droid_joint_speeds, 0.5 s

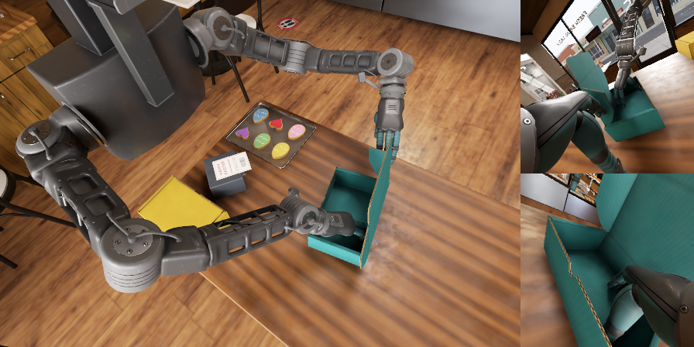R joints 86 12 -115 81 63 -32 42, 562 88 16, 1 1 -100, 68 73 1, 96, tips 15 -13 123, 21 104 125, 4 107 125, -13 107 121. L joints 19 46 -3 94 89 -79 -52, 540 334 132, 10 -22 -97, -47 85 -24, 96, tips 15 12 123, 19 -102 125, 4 -106 126, -12 -107 122. Torso joints 324. Base. Camera 698 -240 839, -45 36 -82, 77 63 -14

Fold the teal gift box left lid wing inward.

[0.00, 0.00, 0.00, 0.00, 0.00, 0.00, 0.00, 0.00, 0.000, 0.000, 0.000, 0.000, 0.000, 0.000, 0.000, -0.003, 0.002, 0.000, 0.000, 0.000, -0.37, 0.00, 0.06, 0.61, -0.52, 0.43, 0.83, 0.00, 0.000, 0.000, 0.000, 0.003, -0.003, -0.001, 0.000, 0.000, 0.000, 0.000, 0.000, 0.000, 0.000, 0.000, 0.000, 0.000]
